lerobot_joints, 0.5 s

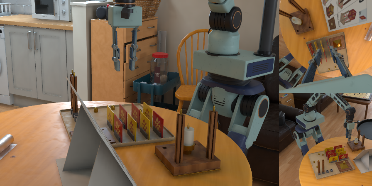R joints -8 36 -7 77 5 67 -67, 603 41 282, 0 0 -100, 93 -38 0, 36. Torso joints 382. Base. Camera 1332 952 535, -63 -72 -29, -76 65 2
{"j1.pos": -8.2, "j2.pos": 36.1, "j3.pos": -6.7, "j4.pos": 77.1, "j5.pos": 4.6, "j6.pos": 66.9, "j7.pos": -66.9, "grip.pos": 26, "t1.pos": 382.2, "forward.pos": 0.0, "left.pos": 0.0, "turn_left.pos": 0.0}

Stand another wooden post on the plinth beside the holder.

{"j1.pos": 3.3, "j2.pos": 36.9, "j3.pos": -7.2, "j4.pos": 75.7, "j5.pos": 4.7, "j6.pos": 67.6, "j7.pos": -78.7, "grip.pos": 26, "t1.pos": 382.2, "forward.pos": -0.1, "left.pos": -0.1, "turn_left.pos": 0.0}
